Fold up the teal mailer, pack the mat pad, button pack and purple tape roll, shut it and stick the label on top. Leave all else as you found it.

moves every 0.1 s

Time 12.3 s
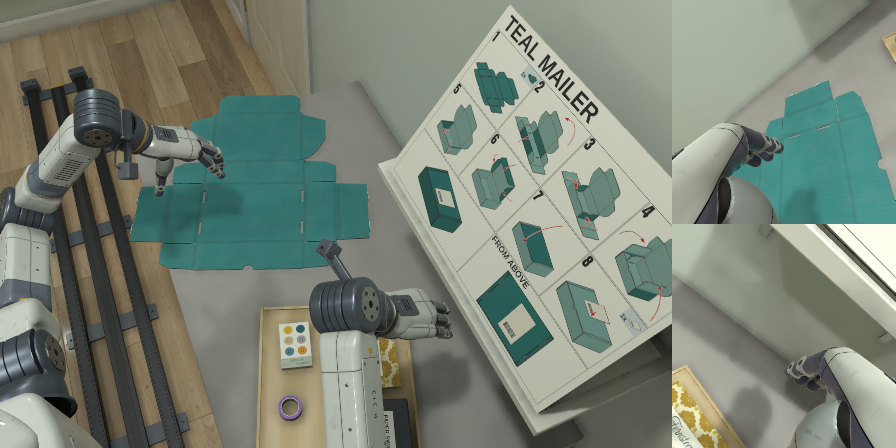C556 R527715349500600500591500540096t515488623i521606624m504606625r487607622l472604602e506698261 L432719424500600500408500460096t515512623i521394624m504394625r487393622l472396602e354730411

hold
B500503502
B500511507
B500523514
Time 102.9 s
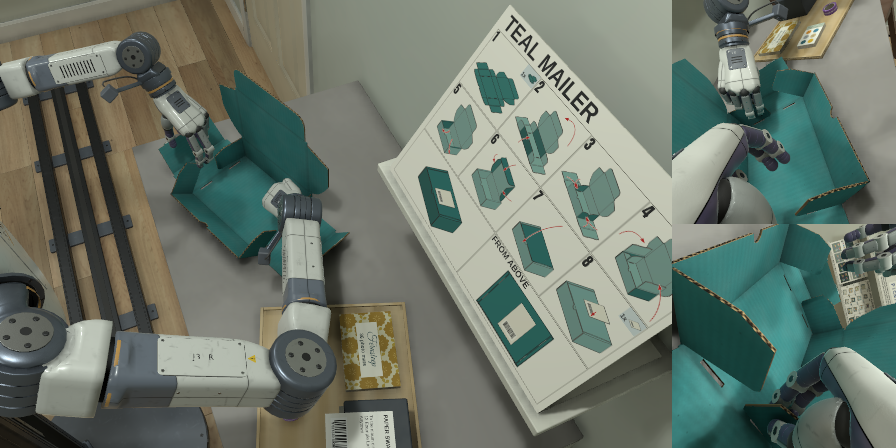C556 R478761435530589533426500567000t515540624i524553625m505552625r490543556l478542551e487700325 L421742462496600493418501558068t515494625i523412626m506411625r490460566l479461560e326707473

L501507500t500487500i500511500m500512500
L501507500t500489500i500512500m500512500
L501507500t500490500i500512500m500512500
L501507501t500491500i500513500m500512500
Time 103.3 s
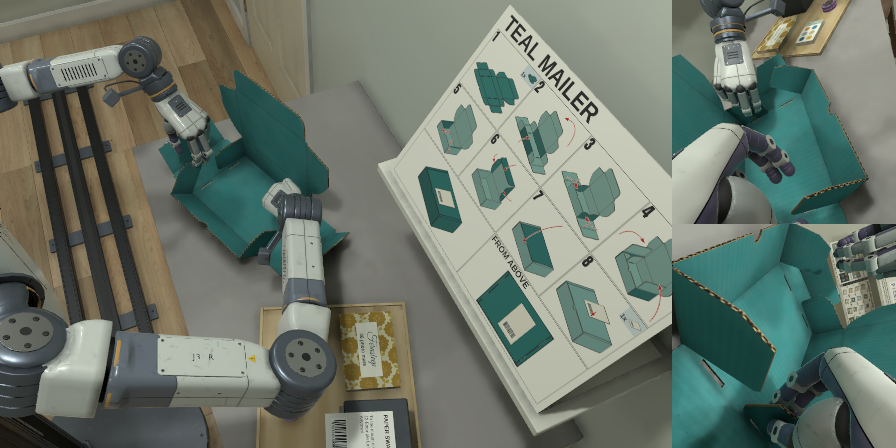C556 R478761435530589533426500567000t515540624i524553625m505552625r490543556l478542551e487700325 L422745462495600493418501558037t515480624i523429626m506427625r490460566l479461560e326708472

L501506501t500490500i500506500m500510500
L501506501t500495500i500505500m500505500
L500507501500499500500t500496500m500503500
L500507500t500498499i500503499m500502499
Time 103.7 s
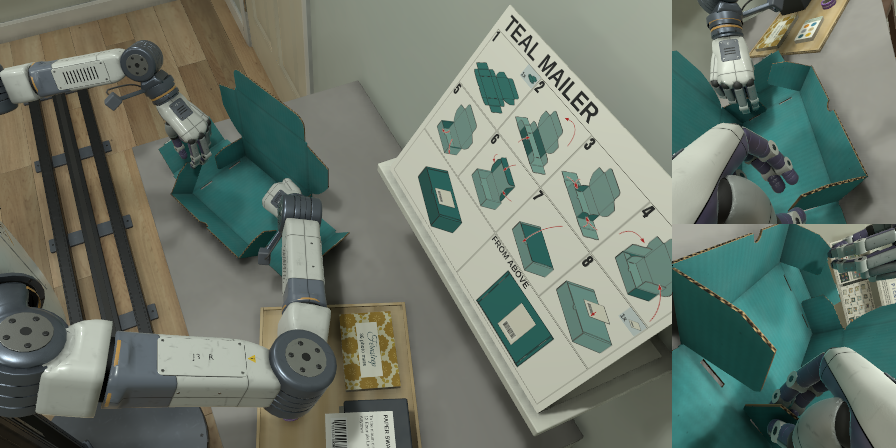C556 R478761435530589533426500567000t515540624i524553625m505552625r490543556l478542551e487700325 L422747462496600493418501558020t515472625i523437626m506436626r490460566l479461560e326709472

L500507500t501490497i499505498m500506498r500500498l500500498
L501506500t500496499i500502499m500502499r500500499l500500499
L501506501t500492498i500504499m500504499r500500498l500500498
L502506501t501488496i499506498m500505498r500500497l501500497
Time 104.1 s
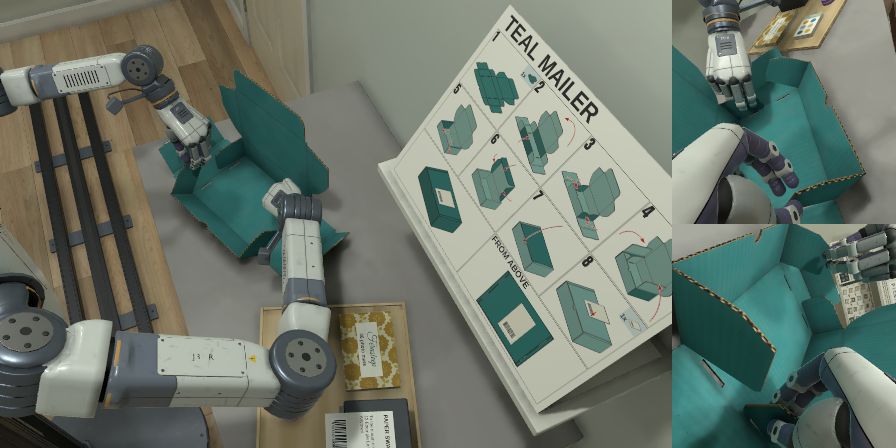C556 R478761435530589533426500567000t515540624i524553625m505552625r490543556l478542551e487700325 L422750462496600493418501557009t516465623i523441624m506440624r490460565l478461558e326710471

L501507501t499504501i500497501m500497501r500500501l500500501
L501507500t499508503i501494502
L501507500t499511504i501493502l500500502
L501507500500499500500t500504502i501498501l500500501
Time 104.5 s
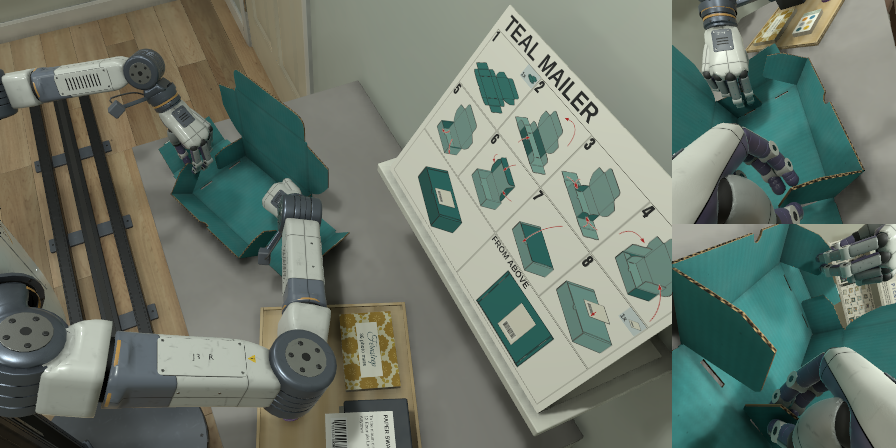C556 R478761435530589533426500567000t515540624i524553625m505552625r490543556l478542551e487700325 L422752462496600493418501557016t515468624i524438625m506438625r490460566l478461559e326710471

L501507500t500501500
L500505501
L501502501
Ri496487495m501494498 L501501501
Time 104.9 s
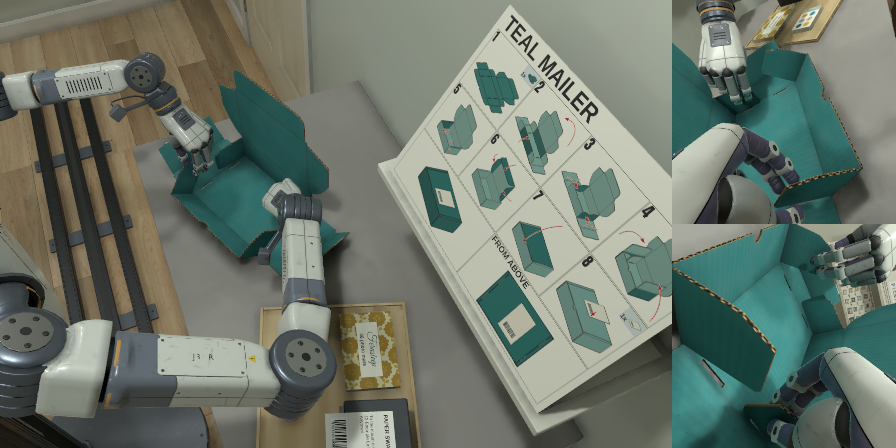C556 R478761435530589533426500567000t515540624i524553625m505552625r490543556l478542551e487700325 L422754462496600493417501556017t515469624i524437626m506437625r490460566l478461559e326711470

Lt500495500i500507499m500504500
hold
Lt500495500m500505500
Ri499488495 Lt500495500i499504500m500505500
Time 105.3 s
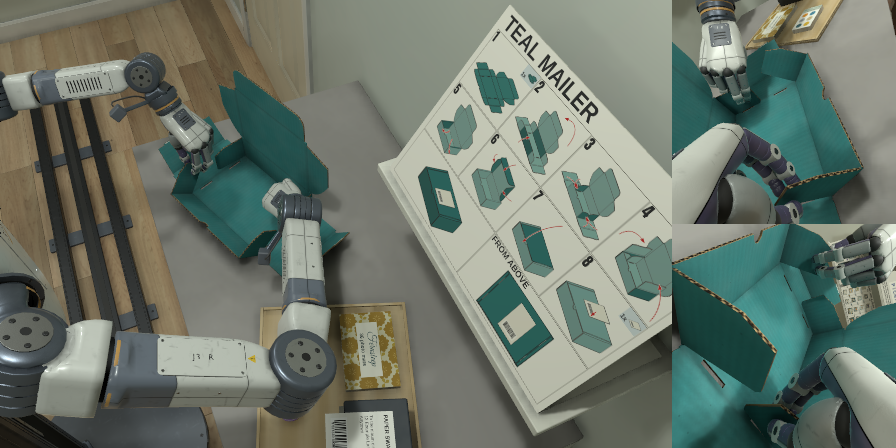C556 R478762435530589533426500567000t515540624i522553626m507552625r490543556l478542551e487700325 L422754462496600493417501556007t515464624i524444625m506441625r490460566l478461559e326711470

Lt500496500i500504500m500505500
Lt500496500i500504500m500505500
L502501501t500500499i500504500m500505500
L505504506t501494498i499502499m500502499
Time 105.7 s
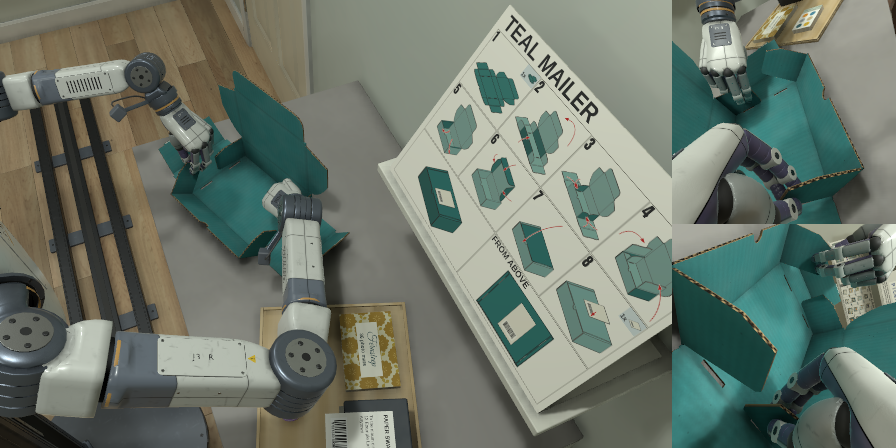C556 R478762435530589533426500567000t515540624i523553626m507552625r490543556l478542551e487700325 L422754462496600493417501556001t515463625i524447626m506446626r490460566l478461559e326711470

L509508510t501484494i498505497m500504496r500500497l501499498
L511511512t502476490i497507496m500507495
L510513511i498509496m499509494r500500497l501499497
L509514510i498510496r500500497
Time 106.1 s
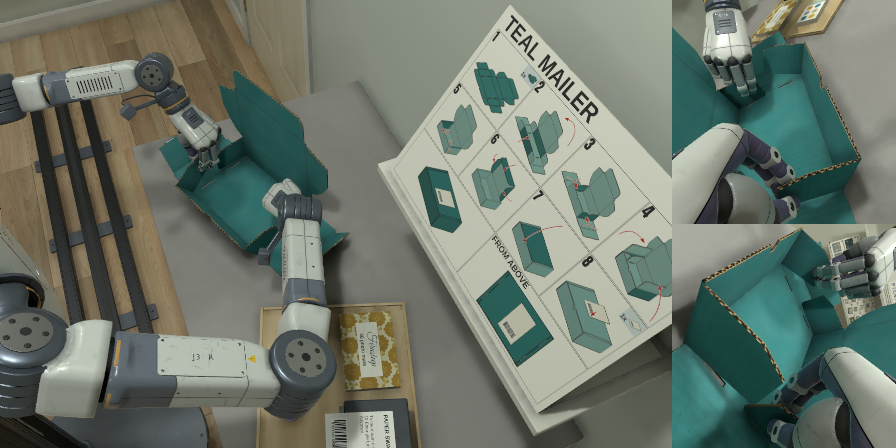C556 R478762435530589533426500567000t515540624i523553626m507552625r490543556l478542551e487700325 L426757466496600492417501556000t515459623i523447625m507445625r490460563l479460557e330712470

L508515509t503480492m499510495r500500497l500500498
L506516508r500500497l500500498
L505515506r500500497l500500498
L503514504
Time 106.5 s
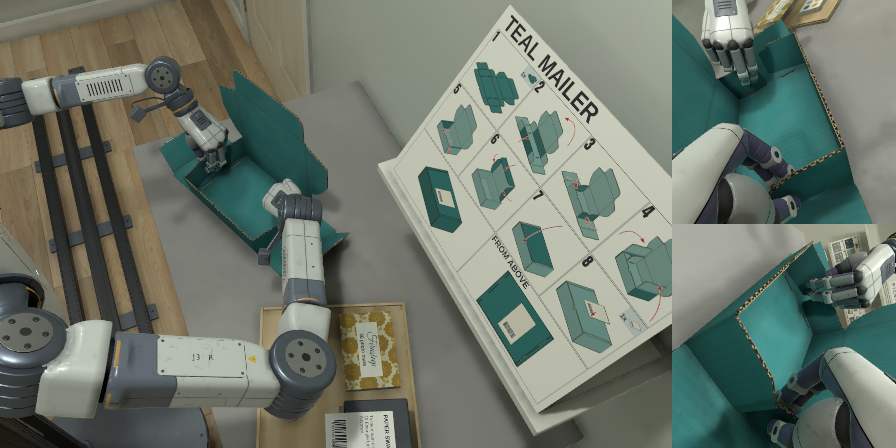C556 R478762434530589533426500567000t515540624i523553626m507552625r490543556l478542551e487700325 L428762469496600492417501556000t515459624i524447625m507446625r490460560l479460554e334714469

L501513502r500499497l500499498
L499513501
L499513500
L498513500m499510494r499499499l500499499
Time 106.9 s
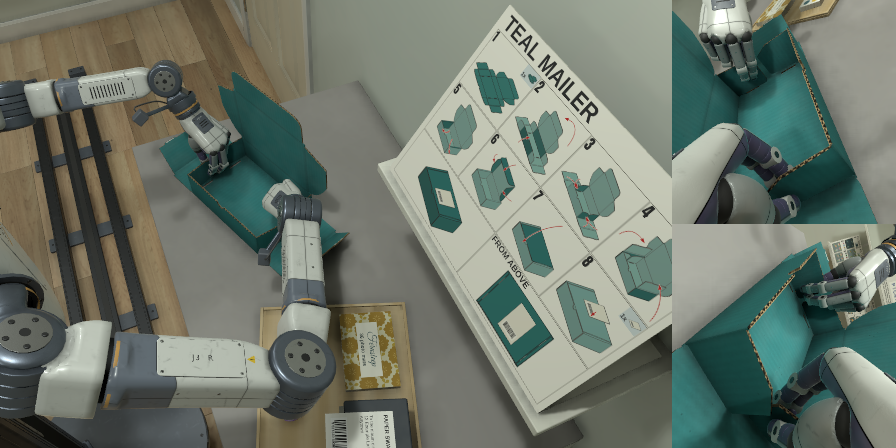C556 R478762434530589533426500567000t515540624i523553626m507553625r490543556l478542551e487700325 L429764469497600493417502556000t515459624i524447625m507446625r491459557l479459552e334715468

hold
hold
Rt502513495i499492496m499495497 Lt502480491m498510495r500498499
Rt501504499i500498499m500499499
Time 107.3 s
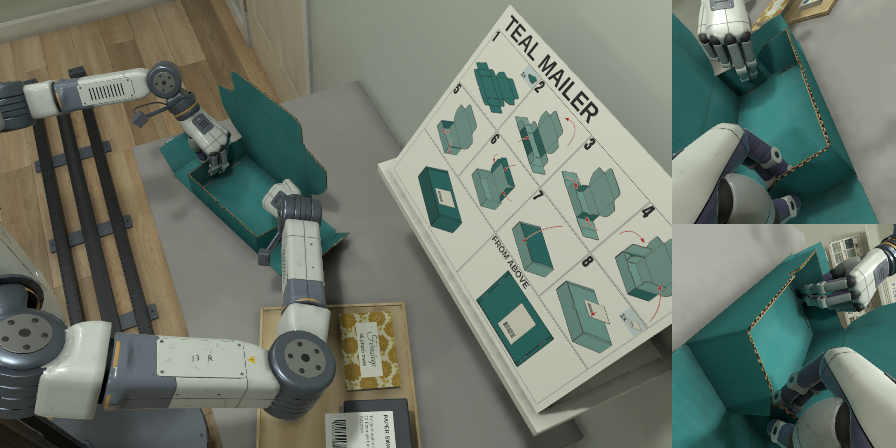C556 R478762434530589533426500567000t515540624i524554625m507553625r490543556l478542551e487700325 L429765469498600494418502557000t515459624i524447625m506446625r490457556l478458551e334715468

Rt500499500i500501500m500501500
Rt500496500i500503500m500503500
Rt500495500i500506500m500506500
Rt500480500i499518499m500517499r500498504l500499501
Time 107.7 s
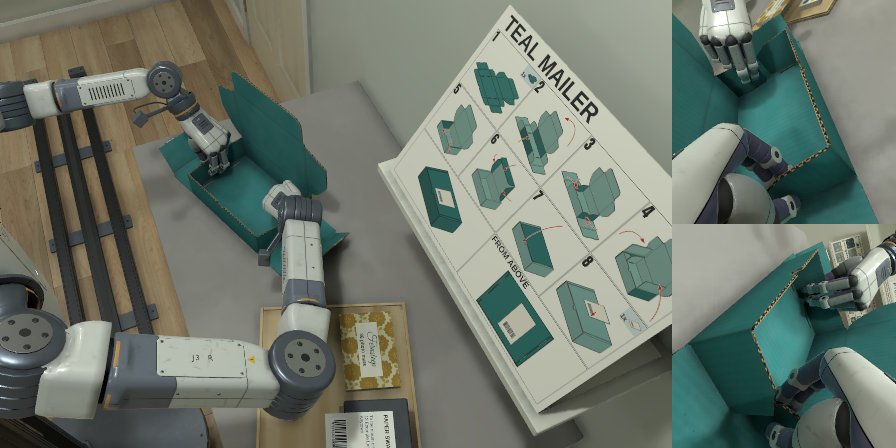C556 R478762434530590533426500567008t515535624i524559626m507558625r490543556l478542551e487700325 L429765469498600494418502557000t515459623i524447625m506445625r490457556l478458551e334715468

Rt500471501i500526500m500529500r500499504l501498505
Rt500464500i500533500m499531501r500498507l500498504
Rt500468499i500534499m499534501l500499503
Ri500523498m499524499r500499505l501498503
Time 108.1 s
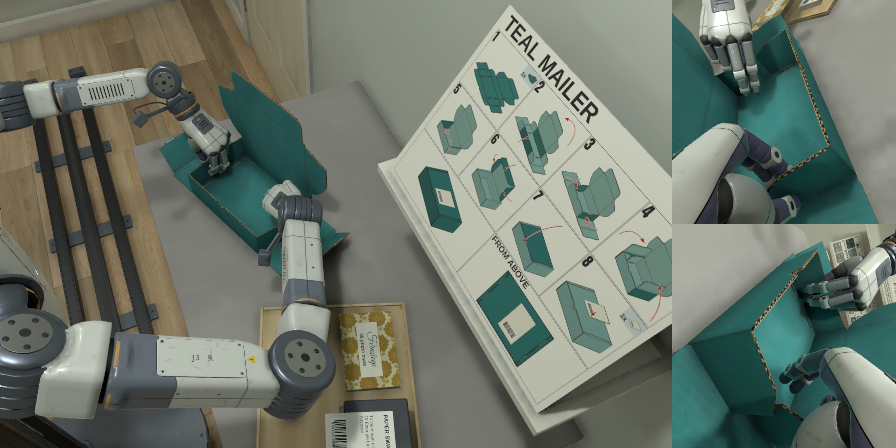C556 R478762434530590533426500567091t515494624i523601626m506598627r490540563l478539555e487700325 L429765469498600494418502557000t515459623i524447625m506445625r490457556l478458551e334715468

Rt500489498m500514499r500500502l501499503
Rr500500502
Rm500501500
Rl500500501
hold
Rl500501501
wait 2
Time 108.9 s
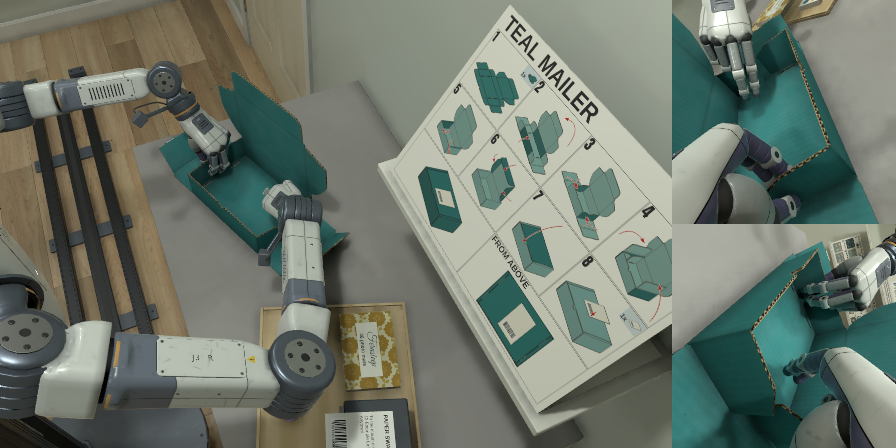C556 R478762434530590533426500567096t515488623i524606624m506606625r490540566l479539559e487700326 L429765469498600494418502557000t515459623i524447625m506445625r490457556l478458551e334715468

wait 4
R500499501
R499488499500501500500
R499477498500503500500
R498471497500504500500
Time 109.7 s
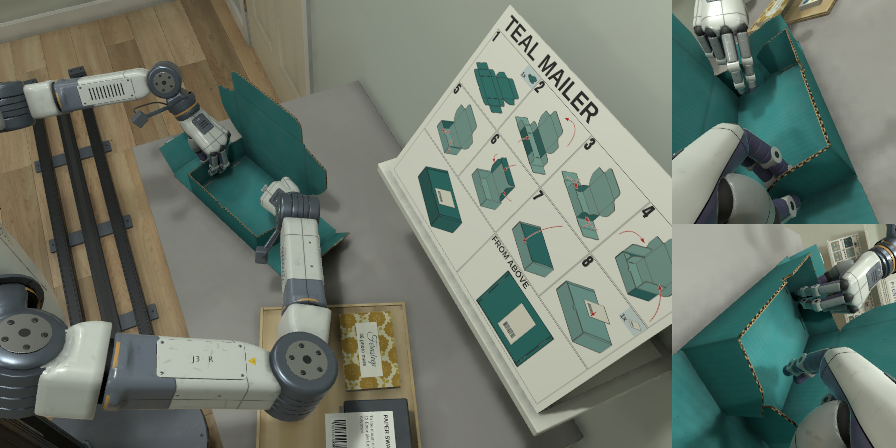C556 R477757433531590532427500568096t515488623i524606624m506606625r490540566l479539559e488698324 L429765469498600494418502557000t515459623i524447625m506445625r490457556l478458551e334715468

R499473495499503502500
R504481491500500509500
R511489487502498515500
R515494485503497518500
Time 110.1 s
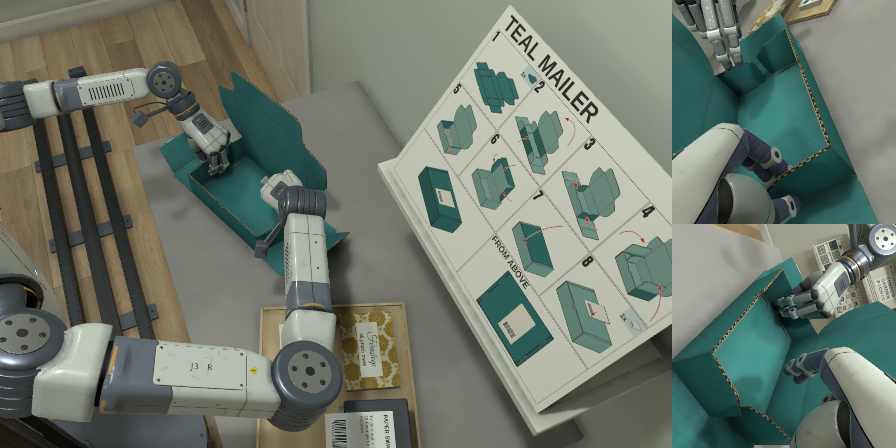C556 R478749429521592533428492569096t515488623i524606624m506606625r490540566l479539559e489695318 L429765469498600494418502557000t515459623i524447625m506445625r490457556l478458551e334715468

R515494485504497518500
R514494485504497518500
R514494485503496519500e496508490
R514494486503496519500e496507493
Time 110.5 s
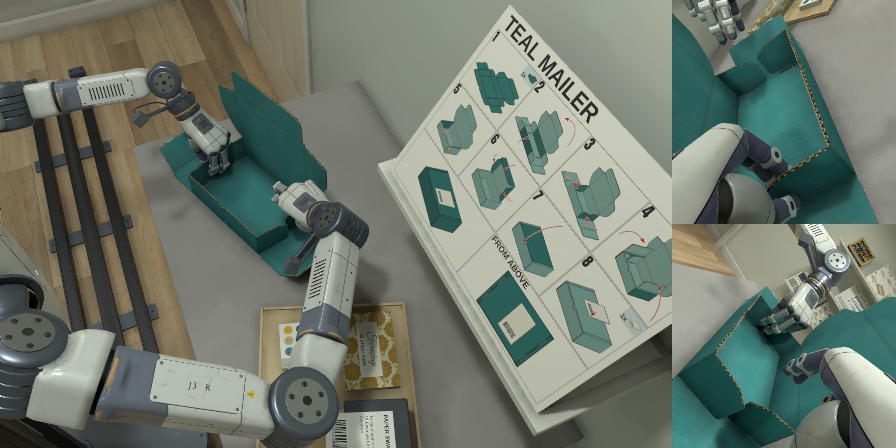C556 R482746422496592538430470565096t515488623i524606624m506606625r490540566l479539559e488699312 L429765469498600494418502557000t515459623i524447625m506445625r490457556l478458551e334715468

R514494486503497518500
R514495485503497518500
R514495485503496519500
R514498486504496518500
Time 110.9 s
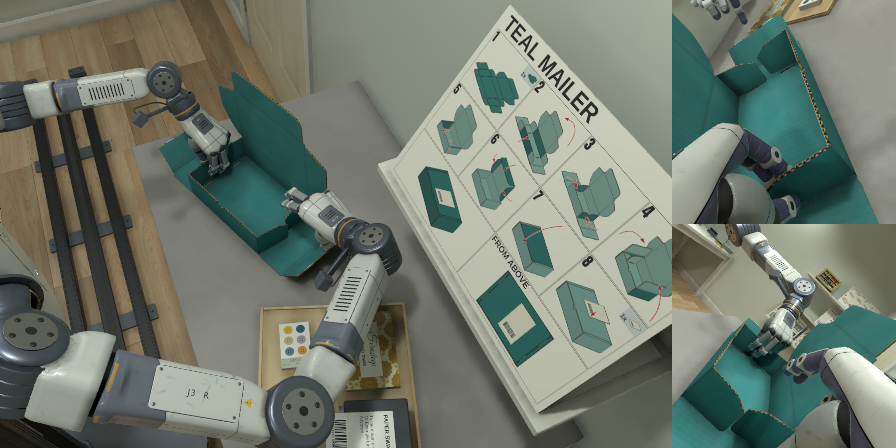C556 R487742416470586542437449559096t515488623i524606624m506606625r490540566l479539559e486703311 L429765469498600494418502557000t515459623i524447625m506445625r490457556l478458551e334715468

R513503488505497517500
R511515490507498515500
R509524492508499513500
R505519496506500507500
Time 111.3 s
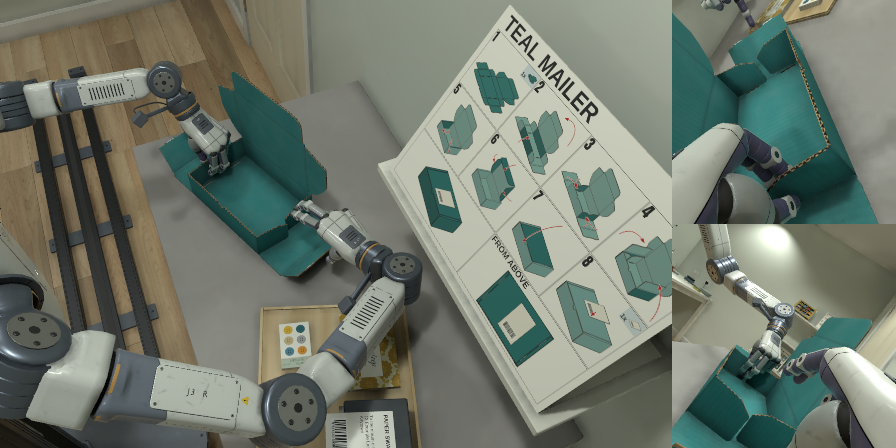C556 R491746411452573549448431551096t515488623i524606624m506606625r490540566l479539559e483709316 L429765469498600494418502557000t515459623i524447625m506445625r490457556l478458551e334715468

R503508500502500502500
hold
hold
hold
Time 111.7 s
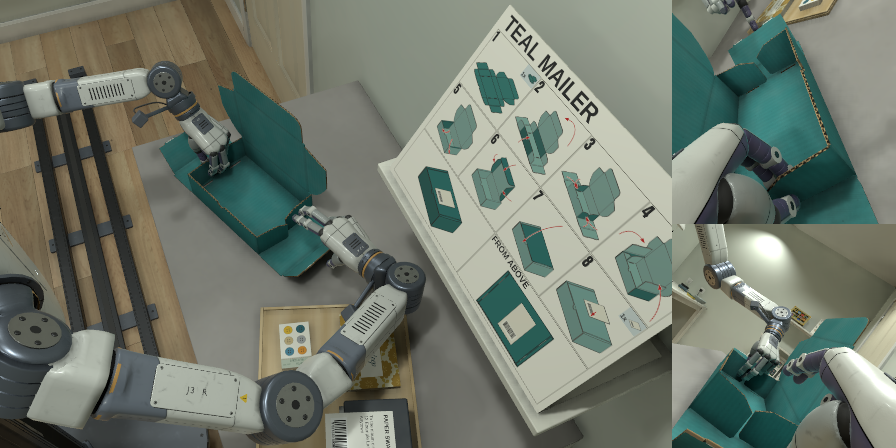C556 R491748410450571550450429550096t515488623i524606624m506606625r490540566l479539559e482710317 L429765469498600494418502557000t515459623i524447625m506445625r490457556l478458551e334715468

hold
hold
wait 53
R496510507
R490518513
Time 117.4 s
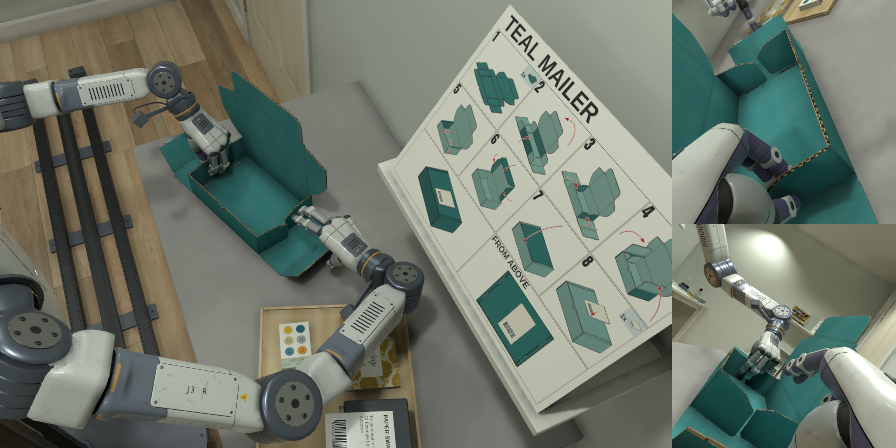C556 R490750412450571550450429550096t515488623i524606624m506606625r490540566l479539559e482711317 L429765469498600494418502557000t515459623i524447625m506445625r490457556l478458551e334715468

R487522516
R488519515
R488515514
R488510514
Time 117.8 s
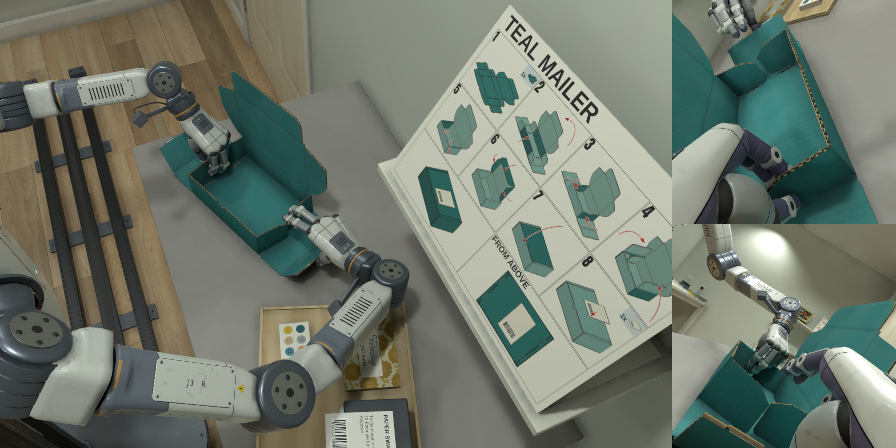C556 R484757417450571550450430550096t515487623i524606624m506606625r490540566l479539559e479715322 L429765469498600494418502557000t515459623i524447625m506445625r490457556l478458551e334715468

R490507513
R491505512
R493503510
R494502508
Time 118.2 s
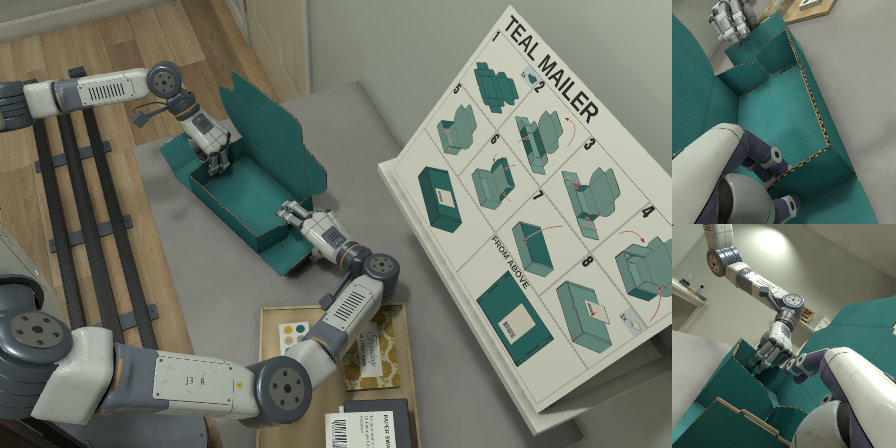C556 R481758421451571550449430550096t515484622i524606624m506606625r490540566l479539559e477716324 L429765469498600494418502557000t515459623i524447625m506445625r490457556l478458551e334715468

Rt500504501
R498502504
Rt501508503
Rt501508503
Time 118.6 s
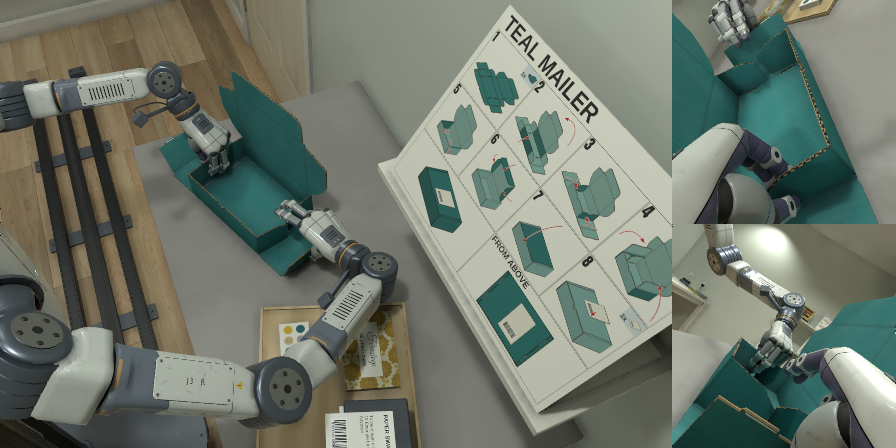C556 R481758421451572550449430551096t515483621i524606624m506606625r490540566l479539559e477716324 L429765469498600494418502557000t515459623i524447625m506445625r490457556l478458551e334715468

Rt501509503
hold
Rt501510503
R498499504501500502500t500510503
